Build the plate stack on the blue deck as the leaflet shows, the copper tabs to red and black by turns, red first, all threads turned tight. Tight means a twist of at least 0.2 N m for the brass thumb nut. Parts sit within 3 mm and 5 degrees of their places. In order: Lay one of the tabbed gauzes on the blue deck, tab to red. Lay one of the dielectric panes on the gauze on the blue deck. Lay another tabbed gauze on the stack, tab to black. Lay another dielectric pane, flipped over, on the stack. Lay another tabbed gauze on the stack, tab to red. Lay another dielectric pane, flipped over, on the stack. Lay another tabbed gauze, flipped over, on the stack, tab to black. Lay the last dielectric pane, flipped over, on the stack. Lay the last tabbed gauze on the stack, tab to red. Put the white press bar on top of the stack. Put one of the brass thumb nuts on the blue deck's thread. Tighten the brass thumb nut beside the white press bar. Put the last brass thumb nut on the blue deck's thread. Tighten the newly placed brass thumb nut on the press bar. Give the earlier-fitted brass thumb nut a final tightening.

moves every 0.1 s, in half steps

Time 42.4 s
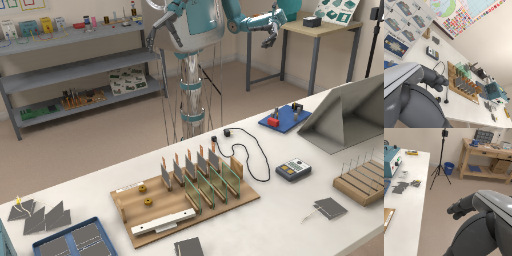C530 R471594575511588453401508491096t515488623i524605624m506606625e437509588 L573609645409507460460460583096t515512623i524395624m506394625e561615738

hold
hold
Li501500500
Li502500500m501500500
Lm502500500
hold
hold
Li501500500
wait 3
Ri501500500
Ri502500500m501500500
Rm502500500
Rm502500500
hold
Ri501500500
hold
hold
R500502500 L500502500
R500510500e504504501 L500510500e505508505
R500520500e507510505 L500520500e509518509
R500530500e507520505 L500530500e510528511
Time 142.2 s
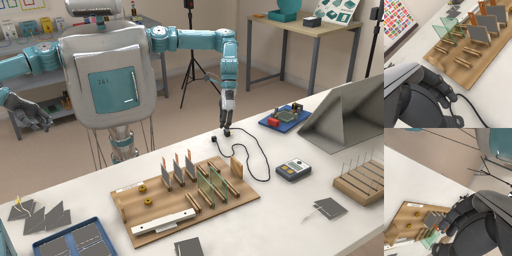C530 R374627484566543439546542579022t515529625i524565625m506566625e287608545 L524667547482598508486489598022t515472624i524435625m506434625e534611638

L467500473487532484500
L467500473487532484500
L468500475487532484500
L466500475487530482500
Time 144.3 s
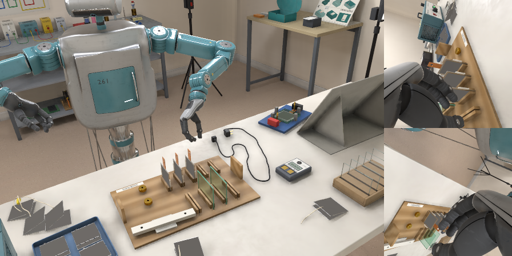C530 R374627484566543439546542579022t515529625i524565625m506566625e287608545 L495667522529586457571511570022t515472624i524435625m506434625e531620622

L465502473480524477500
L465504473480522477500
L465504473478520477500
L466504475478520477500
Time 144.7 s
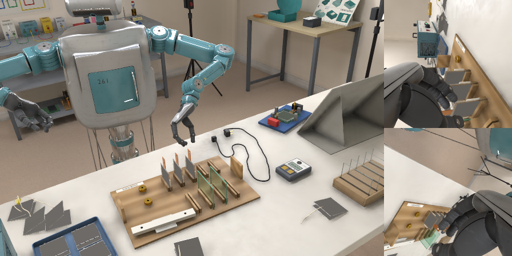C530 R374627484566543439546542579022t515529625i524565625m506566625e287608545 L489667516534574442582507557022t515472624i524435625m506434625e529624617

L468502477481518479500
L475502480485516480500
L481502485488510486500
L488502490493506491500
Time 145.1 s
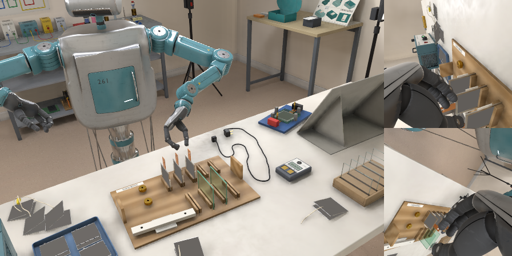C530 R374627484566543439546542579022t515529625i524565625m506566625e287608545 L482667511536559428589501545022t515472624i524435625m506434625e527628614

hold
hold
hold
L503506495
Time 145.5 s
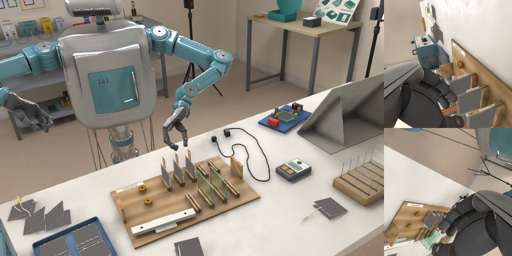C530 R374627484566543439546542579022t515529625i524565625m506566625e287608545 L482667510536557426590500544022t515472624i524435625m506434625e527628613

L505510491
L508518485
L513524480
L513526480
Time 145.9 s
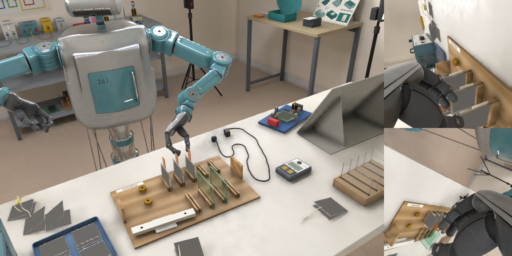C530 R374627484566543439546542579022t515529625i524565625m506566625e287608545 L484671507536557427590500544022t515472624i524435625m506434625e526629611

L509522482
L508520485
L508518487
L506514489
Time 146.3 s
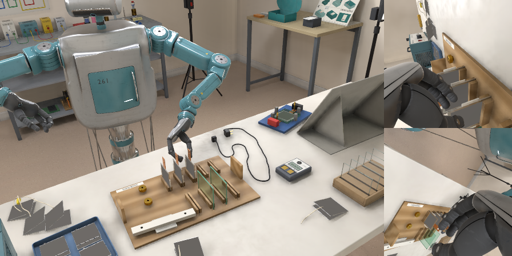C530 R374627484566543439546542579022t515529625i524565625m506566625e287608545 L486676503536558427590500544022t515472624i524435625m506434625e524631609

L503508493
L502504498
hold
hold
Lt500497500i500503500m500502500
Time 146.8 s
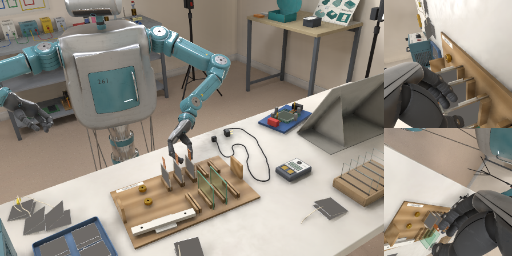C530 R374627484566543439546542579022t515529625i524565625m506566625e287608545 L486677503536557427590500544022t515472624i524435625m506434625e524631609

Lt500495500i500505500m500504500
Lt500495500i500505500
Lt500496500i500505500m500504500
Lt500496500i500505500m500504500
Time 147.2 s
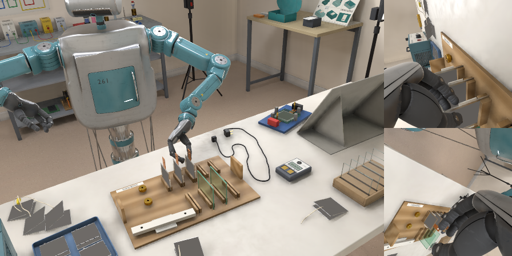C530 R374627484566543439546542579022t515529625i524565625m506566625e287608545 L486676503536557427590500544011t515466624i524441625m506439625e524631609

Lt500496500i500505500m500504500
Lt500496500i500505500m500504500
Lt500496500i500506500m500504500
Lt500496500i500505500m500504500
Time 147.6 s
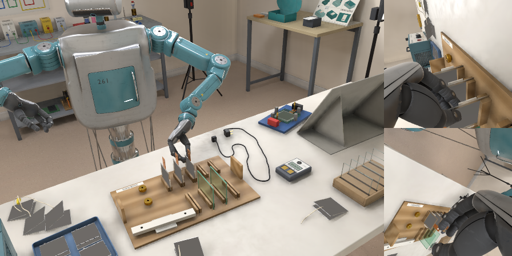C530 R374627484566543439546542579022t515529625i524565625m506566625e287608545 L486676503536557427590500544001t515462624i524447626m506444625e524631609

Lt500496500m500504500
Lt500501500i499501499m500504500
Lt500497499i499503499m501500500
Lt500493497i499505498m500500499
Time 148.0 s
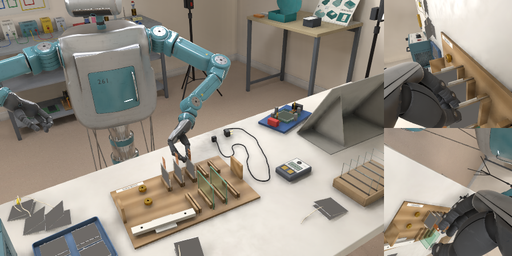C530 R374627484566543439546542579022t515529625i524565625m506566625e287608545 L486676503536557427590500544000t515462625i524448626m506447625e524631609

Lt501488496i499506498m500501498
Lt501488496i498507498m500504498
hold
Li498508497
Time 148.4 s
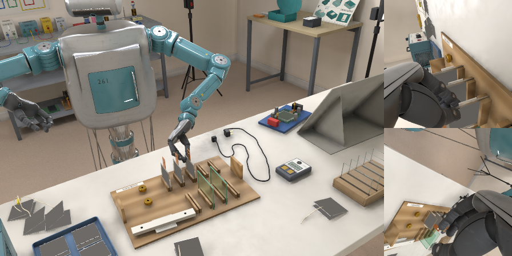C530 R374627484566543439546542579022t515529625i524565625m506566625e287608545 L486676503536557427590500544000t515460624i524448626m507447624e524631609

hold
hold
L500498498
L500494500
L500484500
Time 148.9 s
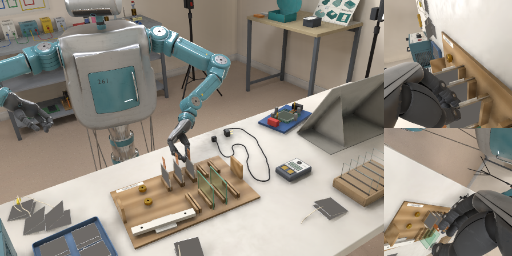C530 R374627484566543439546542579022t515529625i524565625m506566625e287608545 L486676502536558427590500544000t516460624i525448626m507447624e524631609

L502476500
L502468502
L507462507500498498500
L519458519501494496500
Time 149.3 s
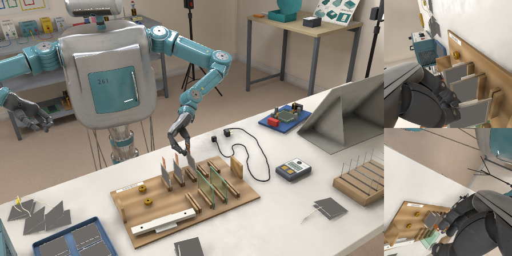C530 R374627484566543439546542579022t515529625i524565625m506566625e287608545 L487669503537557427590500545000t515460624i525449626m507446625e526627609

L533458531505490493500
L550462547508486489500
L564468559510482486500
L571472566514482484500
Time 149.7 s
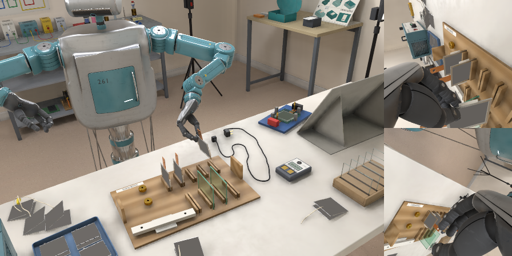C530 R374627484567543439546542579022t515529625i524565625m506566625e287608545 L499661515550557435583489554000t515460624i525449626m507446625e530621618

L571476568515482481500
L573482568519482481500
L573484568521484481500
L575486569522488483500
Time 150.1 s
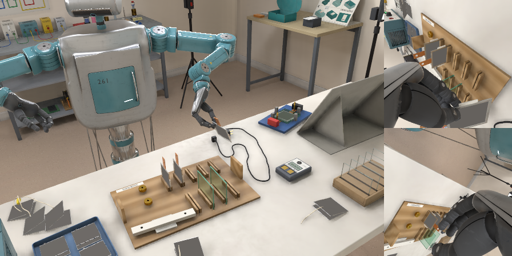C530 R374627484566543439546542579022t515529625i524565625m506566625e287608545 L516656530565557450573470561000t515460624i525449626m507446625e533613629

L575486569524488482500
L575488569526490482500
L575490569525492480500
L575494569528494482500
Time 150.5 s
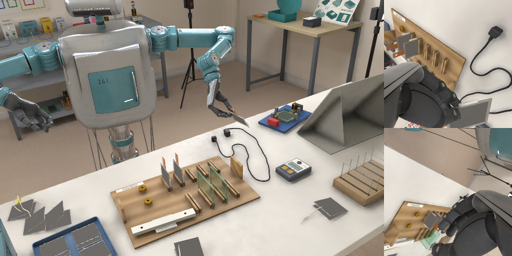C530 R374627484566543439546542579022t515529625i524565625m506566625e287608545 L530654543575555463565452559000t515460624i525449626m507446625e534608640

L575494569528496484500
L578496571528498484500
L578498571530500483500
L578500571530502485500
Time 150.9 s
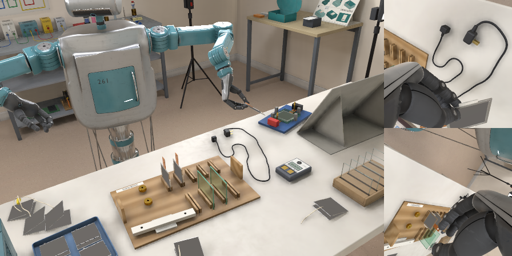C530 R374627484566543439546542579022t515529625i524565625m506566625e287608545 L550653561582551476556431545000t515460624i525449626m507446625e533604649

L578504571528504486500
L578506571528506488500
L576508571530508487500
L576514571531510489500
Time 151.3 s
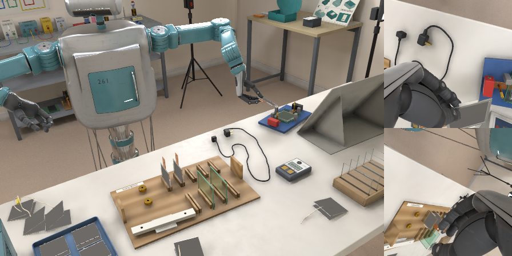C530 R374627484566543439546542579022t515529625i524565625m506566625e287608545 L567654576586548482551418526000t515460624i525449626m507446625e531602657

L576520571529512491500t502489497i498506498
L574526572529514491500
L571532568527514492500e496502515
L561538557525514494500e499506506
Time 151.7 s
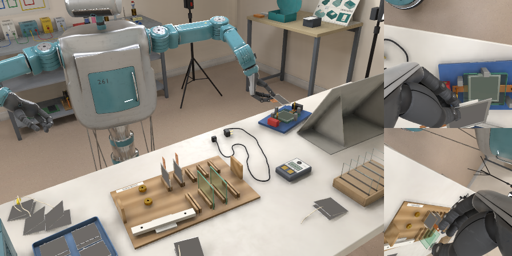C530 R374628484566543439546542579022t515529625i524565625m506566625e287608545 L582661591587546483548412503000t515460625i525449626m507446625e529601661

L550540547522514497500e502506502
L533532531516510498500
L519522519510506498500
L507510509
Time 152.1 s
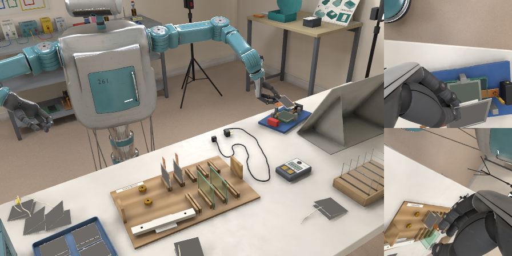C530 R374627484566543439546542579022t515529625i524565625m506566625e287608545 L589667597586547482546412490000t516460625i525449626m507446625e529602660

hold
L500500500500500500500t502489496m499505497
hold
hold
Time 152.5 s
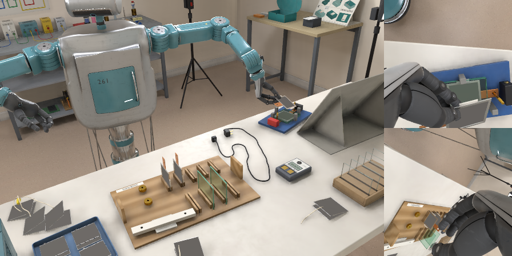C530 R374627484566543439546542579022t515529625i524565625m506566625e287608545 L589667597586547482546412490000t516460624i525449626m507446624e529602660

L500504500496498501500
L500508502490494502500
L500516502486490502500
L500522502486490504500
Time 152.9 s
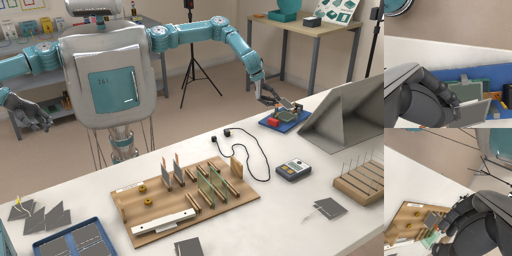C530 R374627484566543439546542579022t515529625i524565625m506566625e287608545 L589669597587547483548412499000t516460624i525449626m507446624e529602661

L500524502490494503500
L500522500494498501500
L498522500
L498522500500500502500
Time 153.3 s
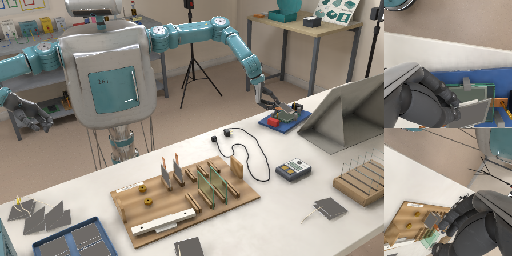C530 R374627484566543439546542579022t515529625i524565625m506566625e287608545 L589674597586547482549413503000t516460624i525449626m507446624e529602661

L500522500
L500522500500500502500
L500522500501500506500
L502520498502500510500
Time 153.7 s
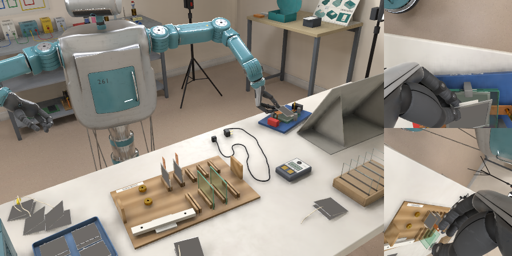C530 R374627484566543439546542579022t515529625i524565625m506566625e287608545 L589679597585551483552414503000t516460624i525449626m507446625e530603659

L504518499502500514500
L504518499502500516500
L502512498502500514500
L502508500502500510500t502492497i498505498m499504498
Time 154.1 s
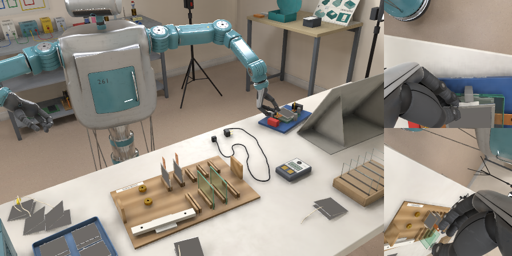C530 R374627484566543439546542579022t515529625i524565625m506566625e287608545 L589682597580558484559419502000t516460624i525448626m507445625e531605656

L504504499502500510500t501497499i499502499m500502499
L506500499504500514500t500501500i500499500m500500499
L510498500506500523500t500501500i500499500m500499500
L514498500507500533500t500502500i500499500m500498500
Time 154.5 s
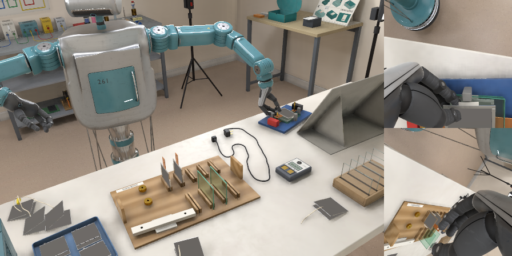C530 R374627484566543439546542579022t515529625i524565625m506566625e287608545 L590683597573567486568427499001t515461624i525446626m507444625e532606652

L514498500505500536500t500502500i500498500m500498500
L510498500505500532500t500505500i500493500m500495500
L500498502503500520500t500508500i500490499m500492500
L489500506503500510500i499492499
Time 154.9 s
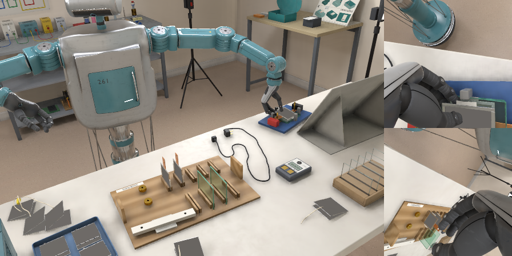C530 R374627484566543439546542579022t515529625i524565625m506566625e287608545 L591683598555582488583444497015t515468624i525438626m507437625e534609642

L483500511t500503500i499497499m500497500
L483498511t500502500i499498500m500498500
L485490510499500496500t500502500i499497500m500498500
L485480508499500492500i500498500
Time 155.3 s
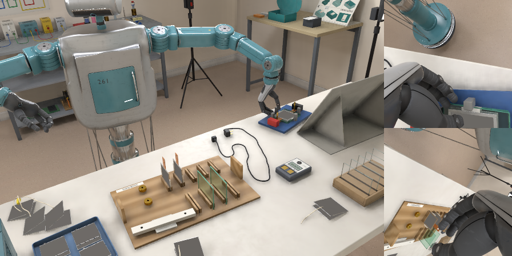C530 R374627484566543439546542579022t515529625i524565625m506566625e287608545 L588682600556582489583444496020t515470624i524435625m507434625e533608646

L487466508496500486500i500499500m499500500
L487458508495500481500m500501500
L485452506496500472500
L484450504495500468500m500501500
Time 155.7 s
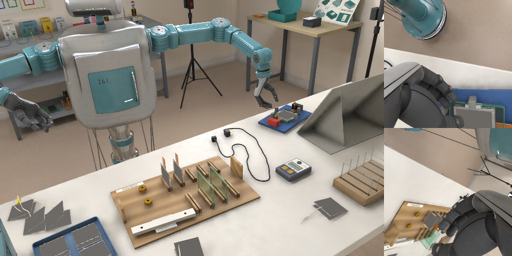C530 R374627484566543439546542579022t515529625i524565625m506566625e287608545 L585672601569571486571430498022t515471624i524434625m507434625e531603658

L488458504494500473500
L494472503495500483500
L498488500497500492500
hold
